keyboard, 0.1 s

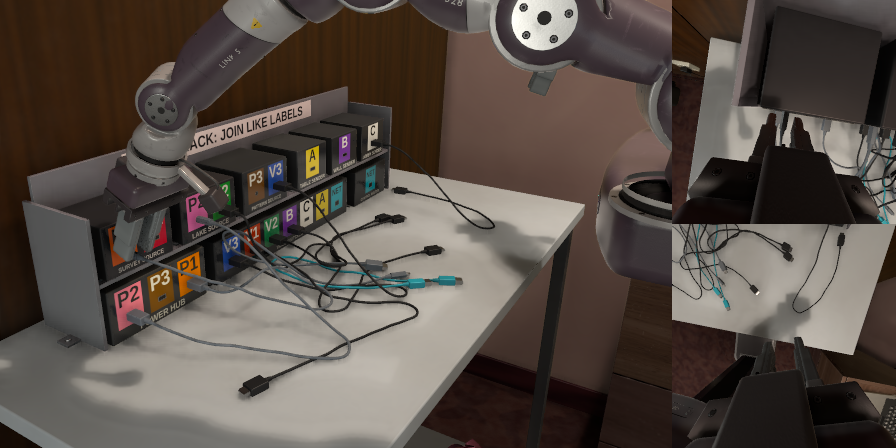R 354 198 1134, -28 96 5, 20 1 98, 29. L -262 345 778, -35 91 23, 53 -1 85, 23. Base. Camera 490, 0 38 93, 100 -1 0

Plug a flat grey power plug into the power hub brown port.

L> d20 r9 s5 e3
